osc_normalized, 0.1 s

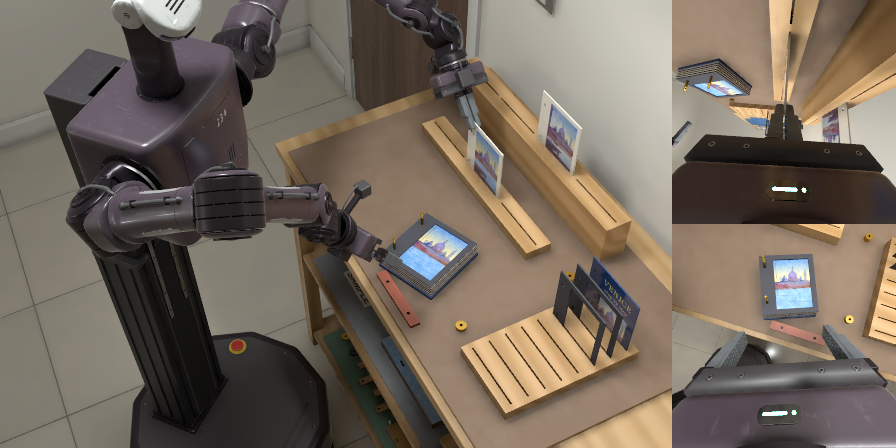R 384 102 153, 25 51 -83, 94 -31 9, 110. L 447 504 160, 54 -46 -70, 64 77 0, 2. Base. Camera 874 -925 1498, -32 59 -74, 90 42 -6

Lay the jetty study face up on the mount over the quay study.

[0.000, 0.000, 0.000, 0.000, 0.000, 0.000, -1.00, 0.001, 0.001, 0.049, 0.000, 0.000, 0.000, 0.99, 0.000, 0.000, 0.000]
